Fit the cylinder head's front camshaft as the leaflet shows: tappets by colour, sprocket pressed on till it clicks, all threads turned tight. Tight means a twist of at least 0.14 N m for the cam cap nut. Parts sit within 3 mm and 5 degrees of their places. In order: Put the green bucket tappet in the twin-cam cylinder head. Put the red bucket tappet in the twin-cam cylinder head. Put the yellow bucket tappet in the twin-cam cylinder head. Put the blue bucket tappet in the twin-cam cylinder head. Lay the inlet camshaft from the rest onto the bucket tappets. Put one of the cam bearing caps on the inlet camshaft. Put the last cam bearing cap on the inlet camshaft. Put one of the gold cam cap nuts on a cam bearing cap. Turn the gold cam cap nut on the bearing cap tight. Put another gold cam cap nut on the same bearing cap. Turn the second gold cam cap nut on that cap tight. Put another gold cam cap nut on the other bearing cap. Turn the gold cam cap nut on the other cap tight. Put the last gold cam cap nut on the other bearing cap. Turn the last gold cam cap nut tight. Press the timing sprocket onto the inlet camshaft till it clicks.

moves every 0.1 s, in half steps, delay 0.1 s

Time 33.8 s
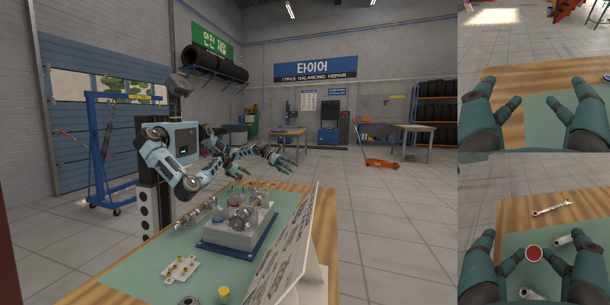C510 R514587583546561565582500442112t519434631i519566632m481520632r481480632e456574481 L587577566573547450444500417112t519566631i519434631m481472631r481529631e496569647

R485358410497506503500e524444447
R483362404497506503500e519442443
R484368396497506503500e512440440
R481382382497506501500
R480398369497506501500
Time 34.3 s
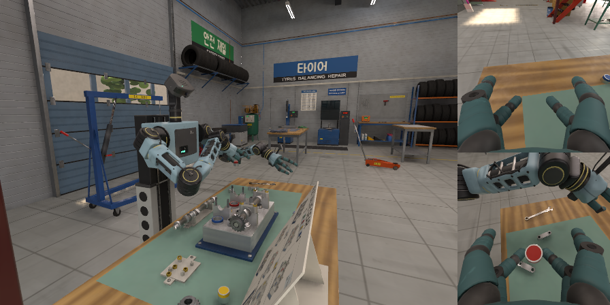C510 R512559564548563562579501438112t519434631i519566632m481520632r481480632e460564470 L587577566573547450444500417112t519566631i519434631m481472631r481529631e496569647

R480420355497508501500
R481442347497508503500
R482466339497508503500
R482488335497506503500
R480512334497506503500
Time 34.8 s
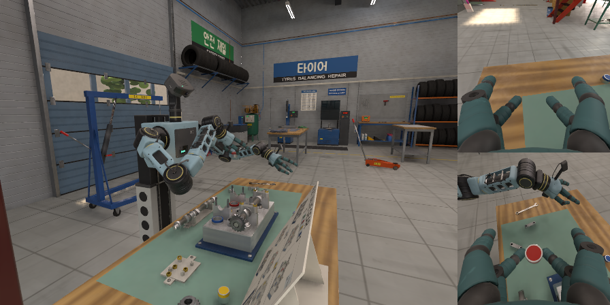C510 R509543535550564558576501434112t519434631i519566632m481520632r481480632e450558454 L587577566573547450444500417112t519566631i519434631m481472631r481529631e495569647

R476532337497506503500
R476554343497508503500
R473572350495508502500
R475590360495508502500
R475602371495508502500
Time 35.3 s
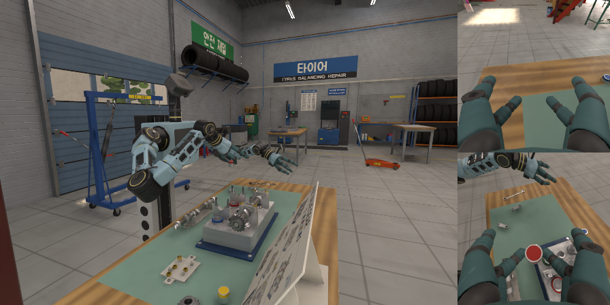C510 R505550503552566555573501431112t519434631i519566632m481520632r481480632e423559441 L587577566573547450444500417112t519566631i519434631m481472631r481529631e495569647

R478608381497508503500
R481606393497506503500
R486588414497506503500
R489566437
R492538462
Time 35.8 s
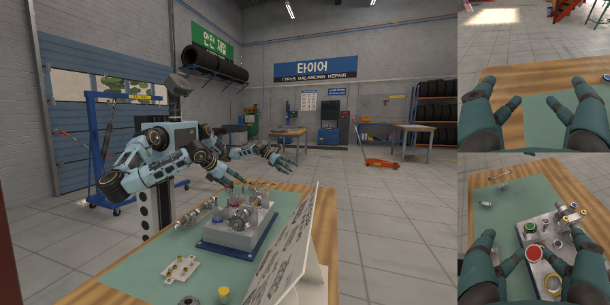C510 R501570479553567552570501428112t519434631i519566632m481520632r481480632e400559440 L587577566573547450444500417112t519566631i519434631m481472631r481529631e496569647

R494518482497502501500
hold
hold
hold
hold
